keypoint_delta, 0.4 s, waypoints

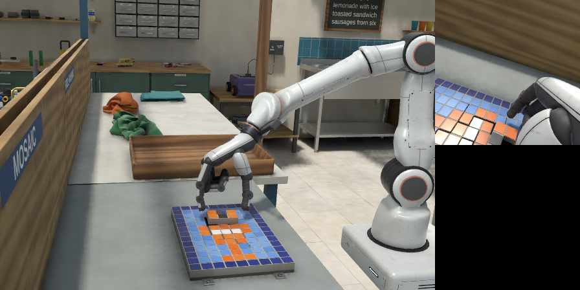R 34 476 1138, 3 94 -33, -99 -1 -14, 63, tips 21 9 177, 22 124 178, 9 62 106, -14 57 94, -31 56 85. Base. Camera 549, 1 27 96, 100 -4 0

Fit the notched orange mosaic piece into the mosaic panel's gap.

R499528499505501499496500498t500500500i500500500m500500500r500500500l501500500
